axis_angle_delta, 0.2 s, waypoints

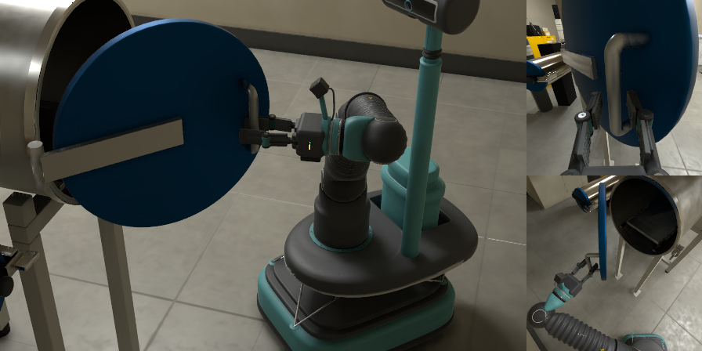R 522 398 1026, 80 -60 0, -60 -80 0, 36. Camera 1051 1503 1766, -37 -74 -56, -89 46 -1

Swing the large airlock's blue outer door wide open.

position: -2.6 0.9 0.1; rotation: 0.07 0.07 1.00 5.0
